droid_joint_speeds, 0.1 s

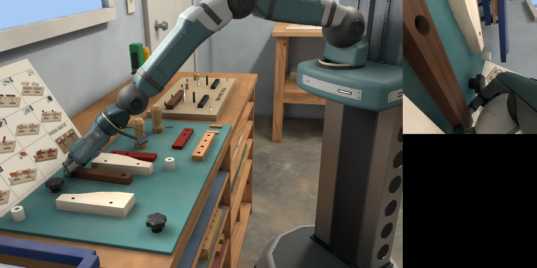R joints 10 67 67 -7 -54, 832 -157 826, 32 -56 -76, 86 50 0, 11, tips 15 27 124, 15 63 125, 7 44 65. Torso joints 636. Base. Camera 989 762 1284, -46 -80 -39, -86 51 -3

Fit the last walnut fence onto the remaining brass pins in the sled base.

[0.06, 0.07, -0.33, 0.54, 0.51, 1.00, 0.000, -0.016, 0.005, -0.004, 0.016, 0.010, 0.000, 0.000, 0.000, 0.000, 0.000, 0.000, 0.00]
